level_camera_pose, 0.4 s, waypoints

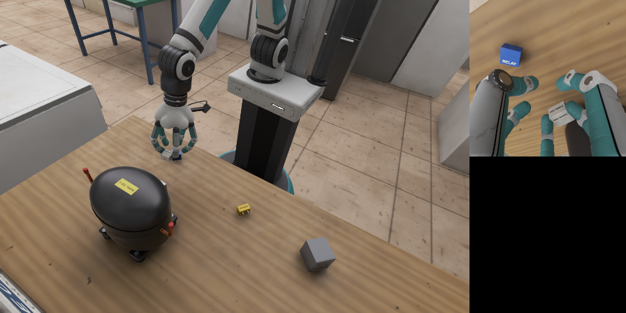R -136 522 545, -9 99 -13, -35 -15 -93, 49, tips 0 -33 147, 30 -10 146, 20 26 146, -20 26 146, -31 -10 146. Base. Camera 635, 7 71 71, 100 -9 0
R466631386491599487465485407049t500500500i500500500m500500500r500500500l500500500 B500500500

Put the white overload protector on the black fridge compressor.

R472630384495599491451489414035m492500499r507499498
